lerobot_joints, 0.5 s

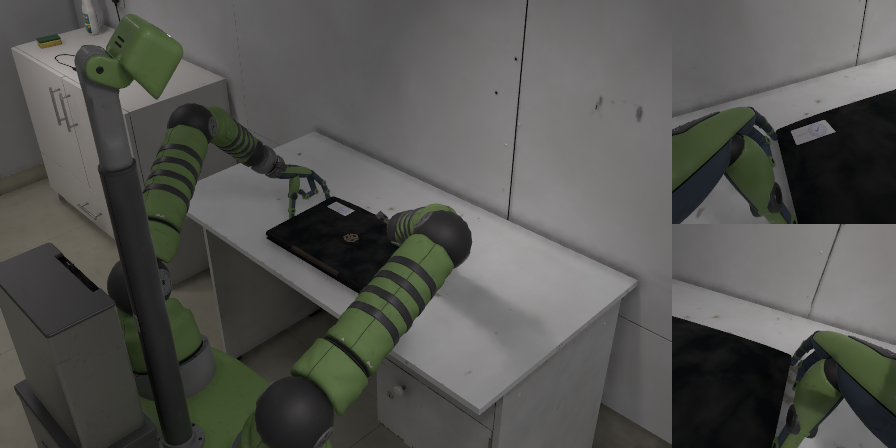R joints -10 70 26 79 67 -33 -68, 751 160 24, 9 32 -94, 100 -1 9, 87, tips 3 -31 138, 7 109 143, 6 33 81. L joints 26 50 -16 71 62 37 -77, 735 543 26, 9 -32 -94, -100 -4 -8, 85, tips 5 27 140, 6 -112 142, 6 -34 81. Torso joints 403. Camera -407 -913 1158, 54 64 -54, 74 -67 -5
{"right_j1.pos": -9.6, "right_j2.pos": 70.1, "right_j3.pos": 25.6, "right_j4.pos": 79.0, "right_j5.pos": 66.6, "right_j6.pos": -32.9, "right_j7.pos": -68.0, "right_grip.pos": 74, "right_thumb_x.pos": 2.7, "right_thumb_y.pos": -30.7, "right_thumb_z.pos": 137.9, "right_index_x.pos": 6.8, "right_index_y.pos": 109.1, "right_index_z.pos": 142.6, "right_middle_x.pos": 6.3, "right_middle_y.pos": 33.4, "right_middle_z.pos": 81.2, "left_j1.pos": 26.1, "left_j2.pos": 50.0, "left_j3.pos": -16.3, "left_j4.pos": 71.1, "left_j5.pos": 62.4, "left_j6.pos": 37.1, "left_j7.pos": -76.8, "left_grip.pos": 72, "left_thumb_x.pos": 4.6, "left_thumb_y.pos": 27.2, "left_thumb_z.pos": 139.8, "left_index_x.pos": 6.4, "left_index_y.pos": -112.0, "left_index_z.pos": 142.1, "left_middle_x.pos": 6.4, "left_middle_y.pos": -33.7, "left_middle_z.pos": 81.0, "t1.pos": 402.5}

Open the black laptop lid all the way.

{"right_j1.pos": -8.4, "right_j2.pos": 70.7, "right_j3.pos": 28.6, "right_j4.pos": 87.1, "right_j5.pos": 37.8, "right_j6.pos": -41.3, "right_j7.pos": -46.7, "right_grip.pos": 61, "right_thumb_x.pos": 25.5, "right_thumb_y.pos": -21.8, "right_thumb_z.pos": 142.9, "right_index_x.pos": 22.8, "right_index_y.pos": 110.8, "right_index_z.pos": 144.2, "right_middle_x.pos": 6.3, "right_middle_y.pos": 33.3, "right_middle_z.pos": 81.1, "left_j1.pos": 35.4, "left_j2.pos": 46.4, "left_j3.pos": -1.9, "left_j4.pos": 80.7, "left_j5.pos": 78.6, "left_j6.pos": 35.3, "left_j7.pos": -104.1, "left_grip.pos": 70, "left_thumb_x.pos": 22.5, "left_thumb_y.pos": 26.8, "left_thumb_z.pos": 140.6, "left_index_x.pos": 22.5, "left_index_y.pos": -106.7, "left_index_z.pos": 144.6, "left_middle_x.pos": 6.4, "left_middle_y.pos": -33.7, "left_middle_z.pos": 80.8, "t1.pos": 402.4}
